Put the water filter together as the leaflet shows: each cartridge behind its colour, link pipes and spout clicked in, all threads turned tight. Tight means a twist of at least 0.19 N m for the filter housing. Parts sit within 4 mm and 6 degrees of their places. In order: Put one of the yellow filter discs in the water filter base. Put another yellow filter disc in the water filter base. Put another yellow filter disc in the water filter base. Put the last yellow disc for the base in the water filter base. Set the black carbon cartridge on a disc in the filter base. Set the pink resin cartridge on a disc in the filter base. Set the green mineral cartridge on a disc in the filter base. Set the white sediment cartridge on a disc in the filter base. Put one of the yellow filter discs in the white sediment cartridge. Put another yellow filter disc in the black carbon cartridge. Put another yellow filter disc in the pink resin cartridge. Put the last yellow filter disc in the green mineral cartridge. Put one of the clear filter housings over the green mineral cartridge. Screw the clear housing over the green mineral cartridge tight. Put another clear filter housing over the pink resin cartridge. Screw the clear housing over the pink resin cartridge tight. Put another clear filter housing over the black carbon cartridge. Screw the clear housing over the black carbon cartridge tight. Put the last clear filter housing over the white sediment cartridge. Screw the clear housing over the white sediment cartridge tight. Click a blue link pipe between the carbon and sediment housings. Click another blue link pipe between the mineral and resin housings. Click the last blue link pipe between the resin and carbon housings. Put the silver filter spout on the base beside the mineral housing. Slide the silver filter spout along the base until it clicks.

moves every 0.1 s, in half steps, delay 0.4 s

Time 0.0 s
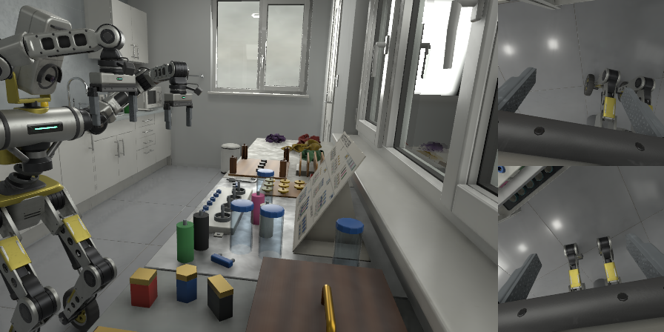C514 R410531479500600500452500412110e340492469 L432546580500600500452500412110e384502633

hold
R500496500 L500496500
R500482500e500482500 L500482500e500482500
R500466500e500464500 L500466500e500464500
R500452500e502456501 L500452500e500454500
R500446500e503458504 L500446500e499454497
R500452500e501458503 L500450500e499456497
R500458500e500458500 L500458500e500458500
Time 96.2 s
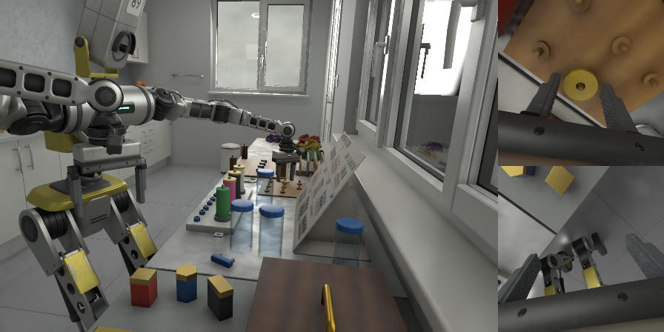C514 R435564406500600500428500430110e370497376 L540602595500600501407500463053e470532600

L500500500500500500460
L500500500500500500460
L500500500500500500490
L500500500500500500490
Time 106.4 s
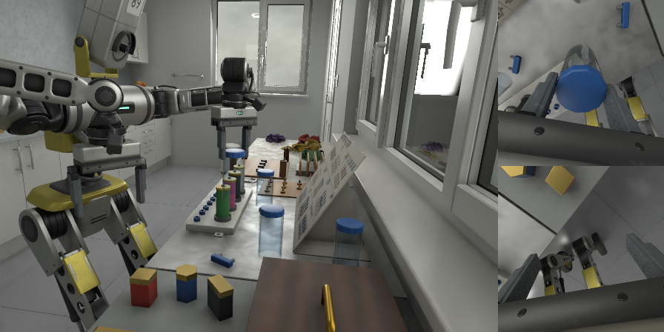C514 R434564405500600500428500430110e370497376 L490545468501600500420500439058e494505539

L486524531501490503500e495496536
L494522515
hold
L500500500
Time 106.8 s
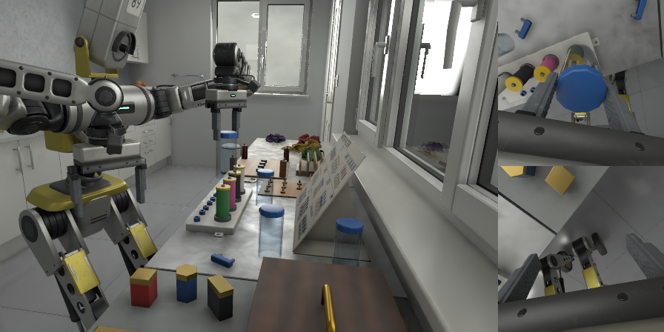C514 R435564406500600500428500430110e370497376 L485539480501600500434500425058e493502550

hold
L500502500
L500512500501500498500
L501522498
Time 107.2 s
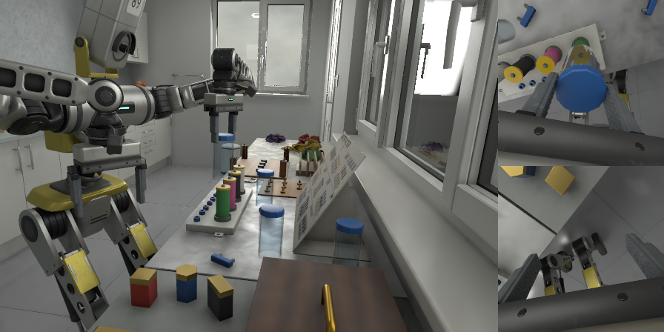C514 R435564405500600500428500430110e370497376 L483542484499600500438500422058e493501555

L501526498
L500530500498500499500
L502542501
L502554501
L500560500
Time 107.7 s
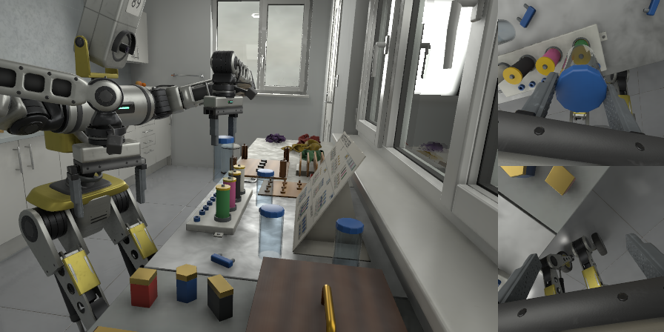C514 R435564405500600500428500430110e370497376 L483545484500600501438501422058e493502554

L500562500
L500562500
L500558500e503520499
L500544500
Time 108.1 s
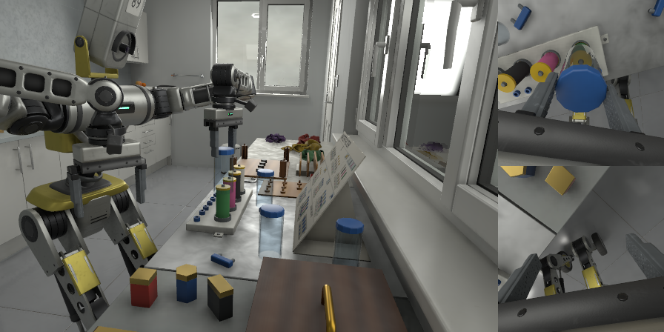C514 R435564405500600500428500430110e370497376 L483555484501600500438500422058e494508555

L500528500
L500518500
L500512500
L500508500
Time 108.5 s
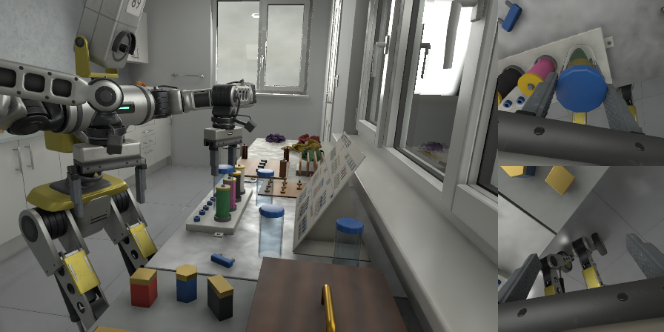C514 R435564405500600500428500430110e370497376 L483568484501600500438500422058e495513556

hold
hold
L500510500500544500500
L500510500500588500500
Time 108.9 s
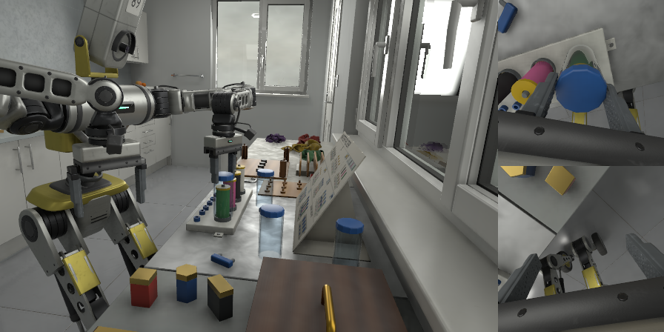C514 R434564406500600500428500430110e370497376 L483571484501600500438500422058e495514556

L501510503501608498500
L501504498501608498500e500500496
L501504498501608498500
L501504498501608498500
L503504499501610498500
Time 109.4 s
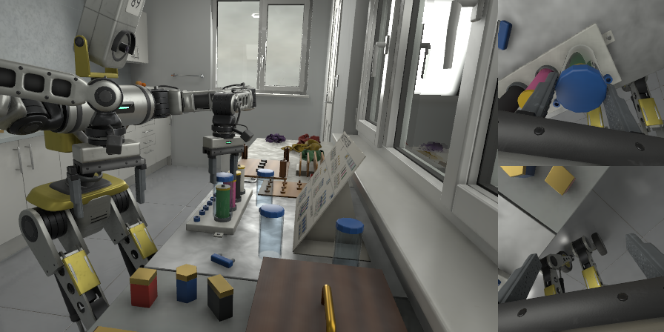C514 R434564406500600500428500430110e370497376 L483572484500600500417500444058e495515556

L503504499501610498500e500500496
L503504499501608498500
L501504498501608498500
L501504498501610498500
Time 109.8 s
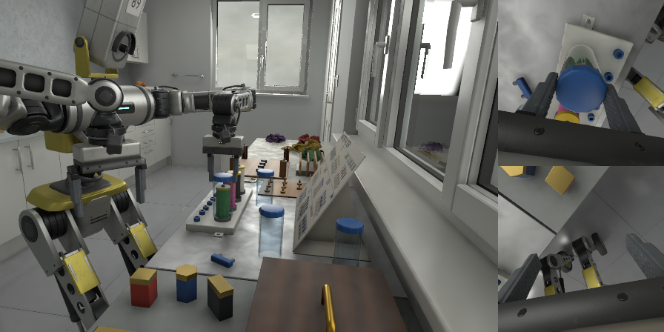C514 R434564406500600500428500430110e370497376 L483572484500600500405500530058e495516556

L501504498501610498500e501502498
L503504499501608498500
L501504498499608497500
L501504498499608497500e500502500
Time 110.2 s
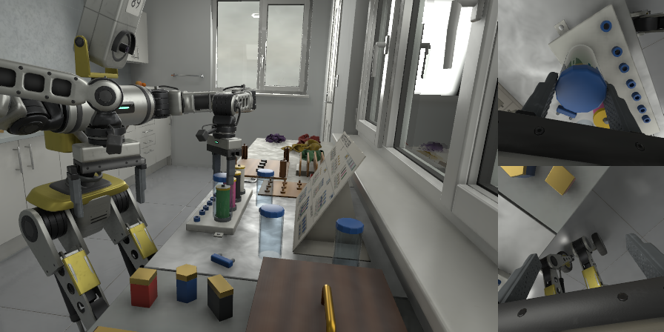C514 R434564406500600500428500430110e370497376 L483572484500600500446500584058e495517556

L501504498501610498500
L501504498501610498500
L501504498500610500500
L501504498500608500500e500500500
